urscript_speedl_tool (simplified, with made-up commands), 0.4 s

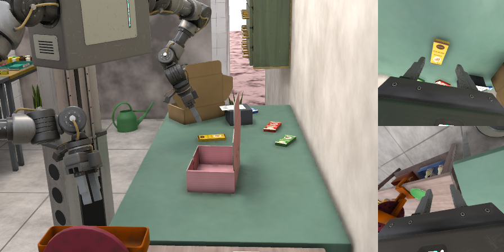R -275 522 1068, 22 91 -35, 28 29 92, 44. L 12 548 1869, 41 91 4, -9 0 100, 76. Base. Camera 654, -1 30 95, 100 4 0

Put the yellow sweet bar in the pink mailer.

right: speedl(in_tool([0.000, 0.000, 0.000, 0.00, 0.00, 0.00]), a=5)
right: rq_move(154)
left: speedl(in_tool([-0.005, -0.005, 0.026, 0.00, 0.06, 0.01]), a=5)
left: rq_move(110)
set_base([0.000, 0.000, 0.000])
